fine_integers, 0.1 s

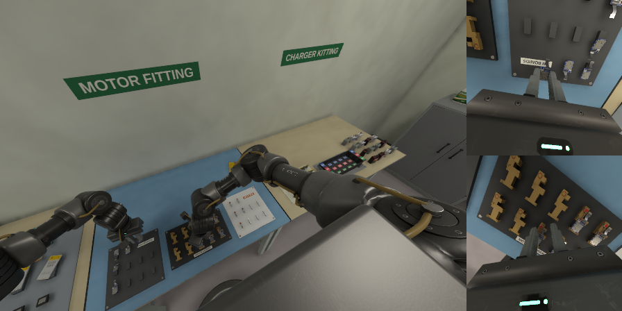R 407 1 33, 16 18 -97, 72 -69 0, 26. L 514 248 45, -8 0 -100, 9 100 -1, 18. Base. Camera 124 -35 795, 63 -31 -71, -44 -90 0
40654,117,3305,-27785,-11904,-3386,2581,51389,24821,4541,-1381,-30568,100,1792,0,0,0

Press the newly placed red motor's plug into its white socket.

40839,-1329,4427,-27896,-11836,-3390,2581,50619,22088,4865,-6619,-30135,213,1590,2,0,-4
